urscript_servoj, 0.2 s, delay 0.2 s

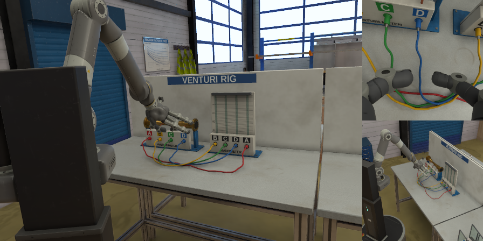R joints 24 17 -5 129 90 -8 2, 536 -302 156, 43 -39 -81, -51 -85 14, 26, tips 0 -26 158, 30 124 157, 0 23 160, -30 125 157. Torso joints 786. Base. Camera -824 -316 479, 98 -4 -20, -5 -100 -6
servoj([0.4186, 0.2925, -0.0832, 2.2444, 1.5772, -0.1399, 0.0313])
rq_move(211)
set_thumb([0.000, -0.026, 0.158])
set_index([0.030, 0.124, 0.157])
set_middle([0.000, 0.023, 0.160])
set_ring([-0.030, 0.125, 0.157])
set_torso([0.786])
set_base([0.000, 0.000, 0.0000])

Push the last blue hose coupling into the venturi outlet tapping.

halt
